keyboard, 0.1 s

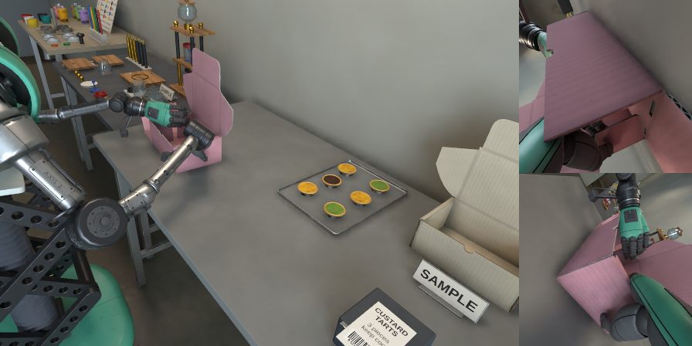R -144 564 946, 27 89 36, -52 -17 83, 10, tips 12 47 121, 20 70 124, 4 74 124, -13 73 121, -27 76 109. L -239 528 1145, 68 33 65, -69 1 72, 0, tips 13 -41 123, 21 -54 125, 4 -54 126, -12 -43 119, -28 -49 110. Base. Camera 594, 3 54 84, 100 -5 0

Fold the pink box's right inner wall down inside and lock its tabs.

R> x10
